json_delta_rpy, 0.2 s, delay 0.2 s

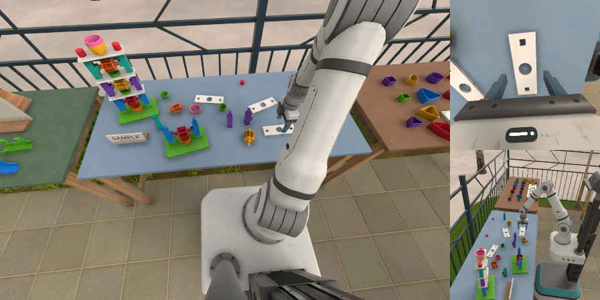R 474 -166 57, 0 0 -100, -100 -4 0, 74. Base. Camera -11 145 704, 49 -4 -87, -8 -100 0

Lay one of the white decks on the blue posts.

{"arm": {"position": {"x": 0.0, "y": 0.3, "z": -14.2}}}
